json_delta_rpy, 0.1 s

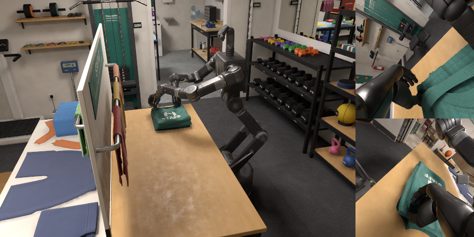R 391 -119 874, 0 6 -100, -3 100 6, 30, tips 15 24 124, 21 69 125, 4 69 125, -13 70 121, -28 71 109. L 599 -94 874, 35 8 -93, -25 97 -1, 30, tips 15 -24 124, 21 -70 126, 4 -69 125, -12 -70 122, -28 -72 109. Base. Camera 625 2103 1837, -9 -89 -44, -99 12 -3

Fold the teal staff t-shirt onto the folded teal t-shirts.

{"right": {"position": {"x": 0.4, "y": -0.2, "z": -0.9}, "rotation": {"roll": -0.6, "pitch": -0.1, "yaw": 0.0}}, "left": {"position": {"x": -0.7, "y": -0.4, "z": -0.4}, "rotation": {"roll": -0.4, "pitch": -0.1, "yaw": 0.0}}}
